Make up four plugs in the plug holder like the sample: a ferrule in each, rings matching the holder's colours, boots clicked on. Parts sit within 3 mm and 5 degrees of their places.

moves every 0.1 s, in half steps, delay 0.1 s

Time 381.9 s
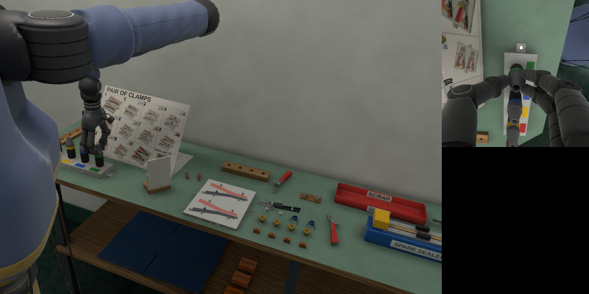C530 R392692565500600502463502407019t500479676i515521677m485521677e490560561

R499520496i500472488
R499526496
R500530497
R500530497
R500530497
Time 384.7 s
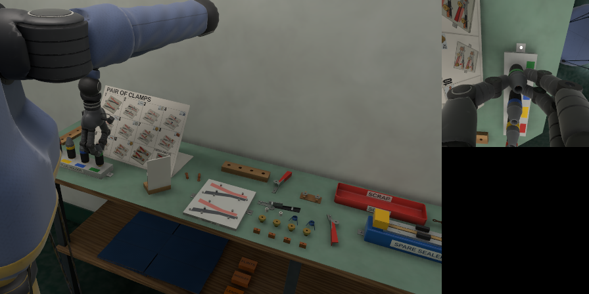C530 R392692565500600502463501407018t500480675i515522678m485519676e490560561

Rt500498500i500502500m500502500
Rt500498500i500503500m500503500
Rt500498500i500503500m500503500
Rt500498499
hold
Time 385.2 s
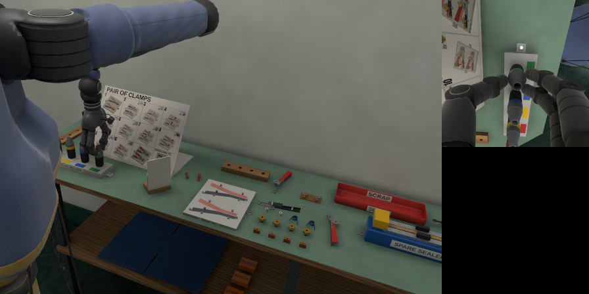C530 R392692565500600502463502407026t500476676i515526678m485522677e490560561

hold
Rt500501500
Rt500501500
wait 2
R499482496t500493501i500506500m500508500
R499464496t500483501i500514499m500520500
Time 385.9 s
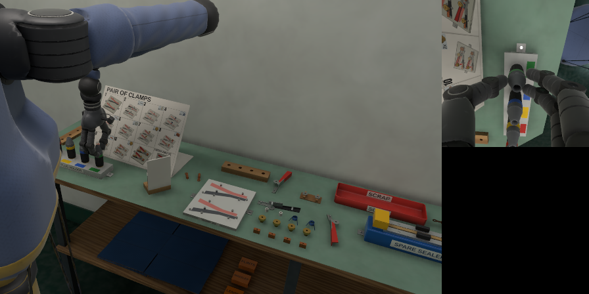C530 R392692565500600502463502407028t500475675i515527678m485524677e490560561

R497444494t500475502i500522500m500526501
R494432492t500479501
R491426483e507452496
R489424480
R487426473m500501500
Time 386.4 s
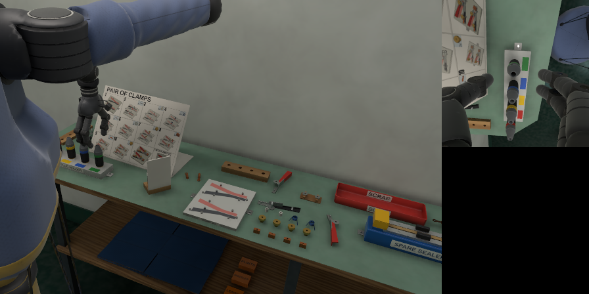C530 R392676562500600502463502407078t500449676i515549678m485550678e491552560

R484432468e496444499
R484444468e489432500
R486456469e489448500
R487470473e494472500
R493480479
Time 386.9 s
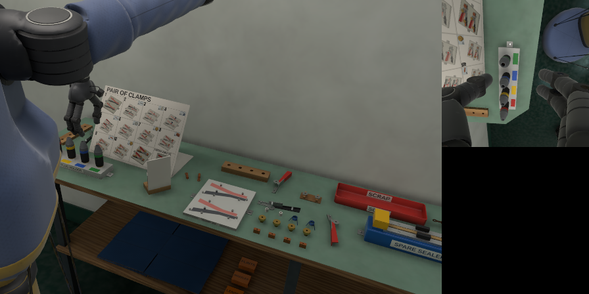C530 R388661555500600502463502407079t500449676i515550678m485550678e488537560

R496490487
hold
hold
hold
hold
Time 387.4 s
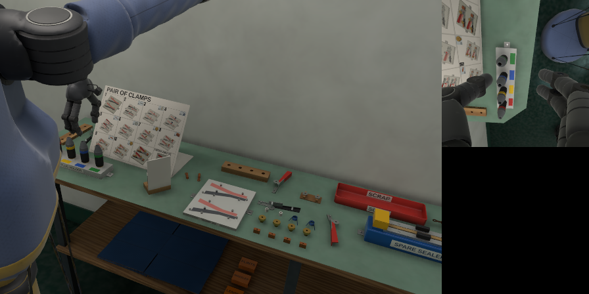C530 R388659553500600502463502407079t500449676i515550678m485550678e487534561

hold
hold
hold
hold
hold
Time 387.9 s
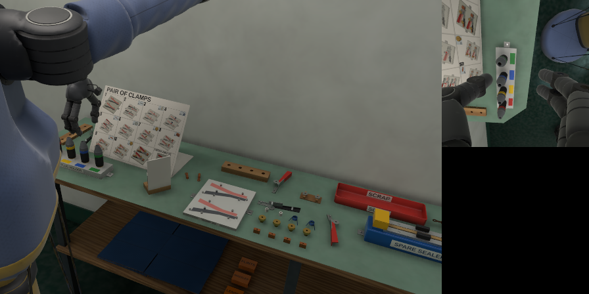C530 R388659553500600502463502407079t500449676i515550678m485550678e487534561

done
